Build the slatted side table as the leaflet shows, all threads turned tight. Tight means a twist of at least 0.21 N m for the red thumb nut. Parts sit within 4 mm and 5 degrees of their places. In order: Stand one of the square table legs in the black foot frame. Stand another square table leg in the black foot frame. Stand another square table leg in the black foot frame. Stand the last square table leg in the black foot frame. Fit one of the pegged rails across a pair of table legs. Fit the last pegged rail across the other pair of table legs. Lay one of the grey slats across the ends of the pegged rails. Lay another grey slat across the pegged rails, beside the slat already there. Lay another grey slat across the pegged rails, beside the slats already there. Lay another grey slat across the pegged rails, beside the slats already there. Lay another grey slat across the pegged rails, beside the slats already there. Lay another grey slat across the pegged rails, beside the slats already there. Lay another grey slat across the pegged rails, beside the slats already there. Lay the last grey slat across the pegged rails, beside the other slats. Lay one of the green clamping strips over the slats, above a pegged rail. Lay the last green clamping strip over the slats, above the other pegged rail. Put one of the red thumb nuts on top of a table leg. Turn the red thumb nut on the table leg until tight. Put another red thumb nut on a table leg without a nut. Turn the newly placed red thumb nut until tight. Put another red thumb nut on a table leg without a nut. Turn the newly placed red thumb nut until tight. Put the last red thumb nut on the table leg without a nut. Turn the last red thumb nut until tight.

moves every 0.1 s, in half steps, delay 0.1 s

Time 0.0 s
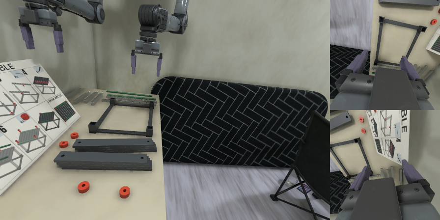C524 R388520405500600500400500495094e399474494 L483534415500600500400500495094e516473499

hold
R500500506 L506498502
R500502516496500502500 L518496508498500500500
R503506530492500502500 L536496515496500498500
R503508546490500504500 L555494523496500496500
R502510560486500506500 L571490528494500496500
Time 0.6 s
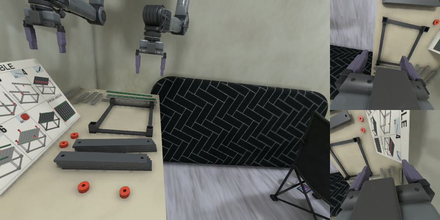C524 R388520409499600496400498495094e399475499 L489533417501600498400501495094e518474502

R502512574484500508500 L585488534492500496500
R504512576484500506500 L593486538492500494500
R504510564486500504500 L595484538492500494500
R501506546488500504500 L595484536492500494500
R499504530492500504500 L595486536492500494500
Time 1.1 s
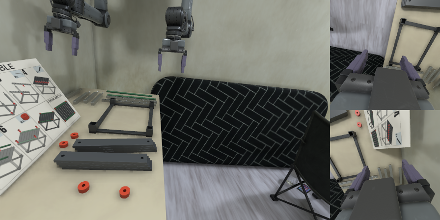C524 R389523428493598482400492496094e396476526 L513529426505599490400505495094e529476518

R500504516 L595486536492500494500
L595486536492500496500
L587486534492500496500
L573488530494500496500
L555492521496500496500
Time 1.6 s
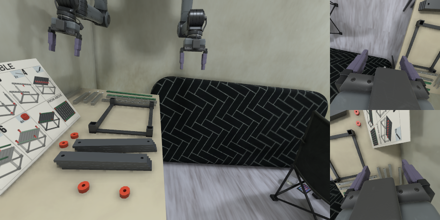C524 R389524431491598480401490496094e394474532 L538525436509598483400508494094e531475535

L536494513496498496500
L520496507
R500500502
hold
L500502500
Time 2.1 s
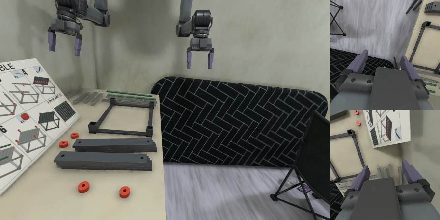C524 R389524431491598480401490496094e394474532 L545523439511597480401510493094e529474539

hold
L500500500 B501501499
B502504496
B504508492
B506511487
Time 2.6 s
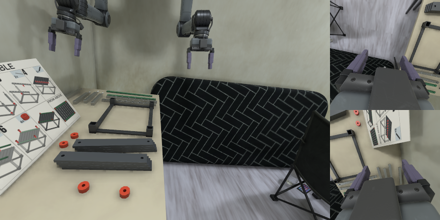C524 R389524431491598480401490497094e395474532 L545524438511597480401510494094e530474539

B508515483
B509519479
B511522476
B513526472
B516529468
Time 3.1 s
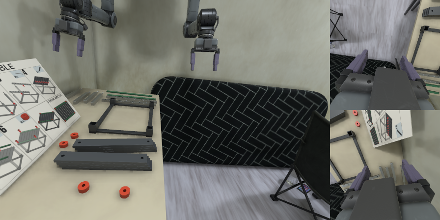C524 R392524432490598481401490504094e404474533 L549524427509597480401510502094e540474530

B518532464
B519535460
B521539457
B523542454
B524544451
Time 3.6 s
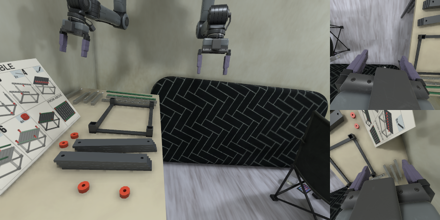C524 R398524433487598482402490519094e424474531 L552524405506597479402510517094e558474509

B526546447
B527549445
B529551442
B530553439
B531555438
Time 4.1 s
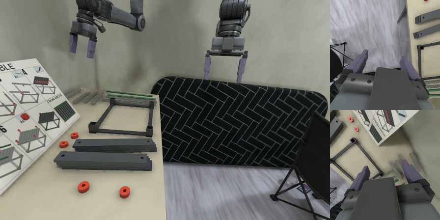C524 R406524434484598486409490539094e452474524 L551524373502597478408510537094e578474475

B532557436
B534559434
B535560432
B535561431
B536562429
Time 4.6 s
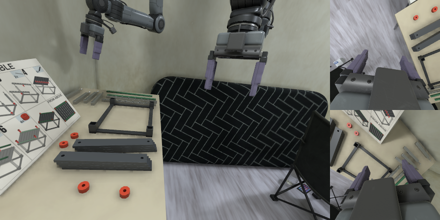C524 R416524432480598490422490561094e483474508 L540524337496597478420510559094e593474429

B537563429
B537564428
B537564428
B537564427
B537563427
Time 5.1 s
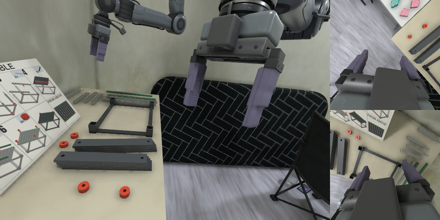C524 R426524427478598496441490580094e511474482 L520524302490597480440510579094e595474375

B537563427
B537563428
B536563429
B536563429
B535561431
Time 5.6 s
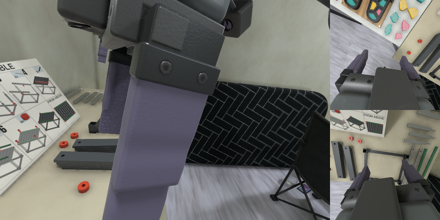C524 R434524420478598502466490594094e531474449 L489524274485597483464510593094e582474324

B535560432
B534558434
B532557436
B531555438
R500500502 B530553440
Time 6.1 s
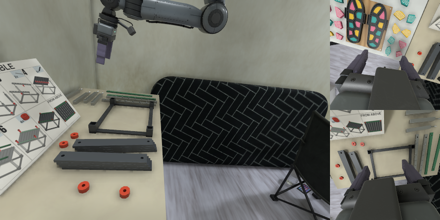C524 R440524412479598508491490599094e541474415 L456524256481597488489510599094e558474280

B529551442
B527549445
B526547448
B524544451
B523541454
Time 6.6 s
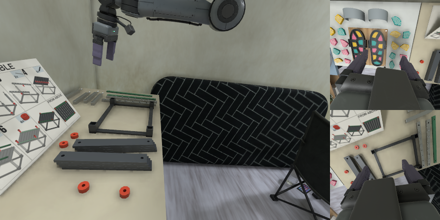C524 R442524403481598512512490599094e542474384 L425524248479597492510510599094e529474249

B521538457
B519535460
B517532464
B515529468
B513525472
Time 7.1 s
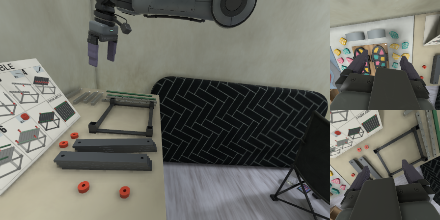C524 R443524398484598515527490596094e539474363 L402524247478597496525510596094e504474231

B512522476
B510518480
B508515483
B505511487
B503507492
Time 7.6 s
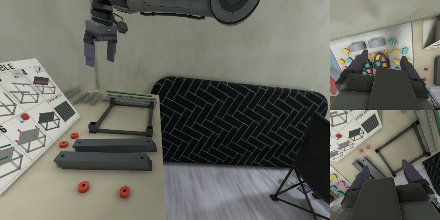C524 R443524395485598516535490593094e535474351 L390524248478597497533510594094e489474223

B502504496
hold
hold
hold
hold
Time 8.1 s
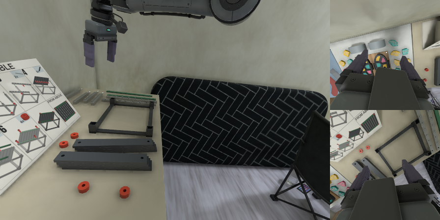C524 R444524394485598516536490593094e535474349 L388524248478597498534510594094e486474222

R499502498
R503510492499498498500
R506520484499496494460
R509536472499492489460
R511552462498488486460
R515568447496486482460
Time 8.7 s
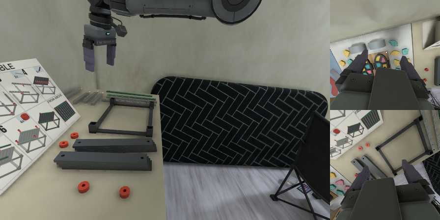C524 R445528391489598515533489594089e536474351 L388524248478597498534510594094e486474222

R516578440495484480460
R517582437494482478471
R516580435492482479500
R516580435490482478500
R519580436490482478500
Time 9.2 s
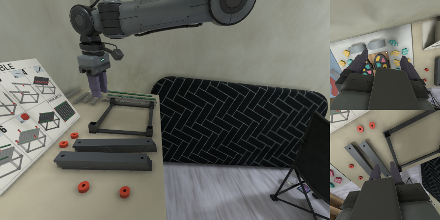C524 R449549374506599510515489598031e533474356 L388524248478597498534510594094e486474222

R518580434491482480500
R517578437491482480500
R514568445491484482500
R512556455491488486500
R510540469493492490500
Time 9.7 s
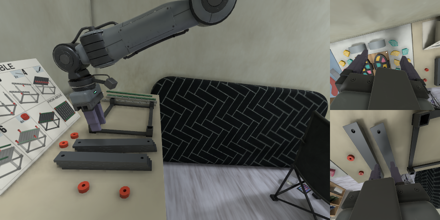C524 R454571357524597504497496600031e521476353 L388524248478597498534510594094e486474222

R506524480497494495500
R502512490499498498500
hold
hold
hold
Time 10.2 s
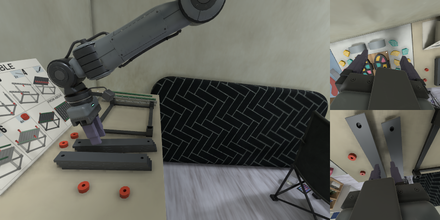C524 R455577352529596503493500600031e516476351 L388524248478597498534510594094e486474222

hold
R497490508501502502500
R494478516503504505500
R492464530504508509500
R490450540506510513500
R487434552509514515500
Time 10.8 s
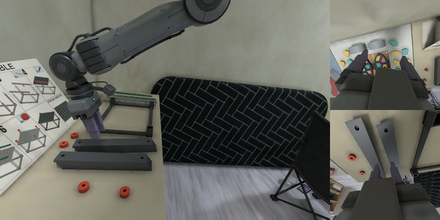C524 R454573356525597503496498600031e520476352 L388524248478597498534510594094e486474222

R484424560511518519500
R483420563509518520500
R481420564508518521500
R482420566508518521500
R482418566508518523500
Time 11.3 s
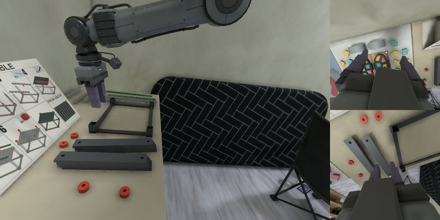C524 R449552372509599509513490599031e532475355 L388524248478597498534510594094e486474222

R481418564507518523500
R482420561506518522500
R483430554504516518500
R486442546505512515500
R491458533503508512500
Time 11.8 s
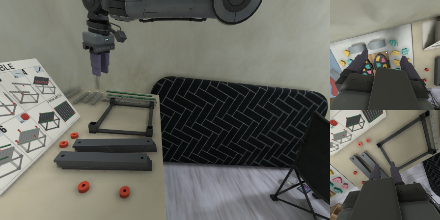C524 R445530389490598514531489594031e536474351 L388524248478597498534510594094e486474222

R497474521501506506500
R497488508
hold
hold
R500502500501500502500
